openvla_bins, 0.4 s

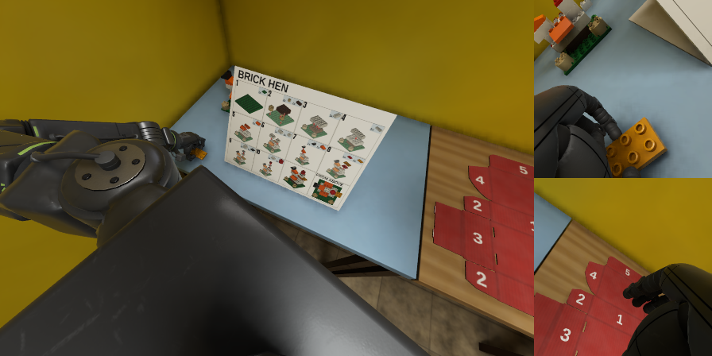R 519 83 216, 0 48 88, 65 -67 37, 81, tips 13 -10 103, 18 89 104, 3 90 105, -11 90 102, -24 88 86. L -252 -90 679, 1 48 88, -47 78 -42, 17, tips 14 -19 91, 14 -59 91, 5 -38 54, -8 -34 49, -18 -34 44. Base. Head 40 61. Camera 1399, 0 -48 -88

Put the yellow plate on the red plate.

128 128 128 128 128 128 255 128 128 128 128 128 128 128 128 128 128 128 128 128 128 128 128 123 117 128 128 128 5 128 128 128 128 128 128 128 128 128 128 127 127 128 127 128 128 128 128 128 128
